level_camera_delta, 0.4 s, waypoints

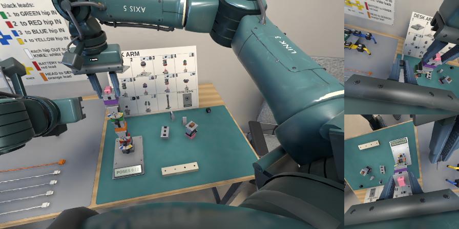R -175 268 354, 1 100 -1, -98 1 -19, 35. L -255 272 301, -16 57 81, 98 1 18, 13. Base. Head -30 45. Camera 562, 0 71 71, 100 0 0

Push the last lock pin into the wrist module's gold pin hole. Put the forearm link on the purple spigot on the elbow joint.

R500508500500500500466 L500500500500500500487 B500500500 E501500
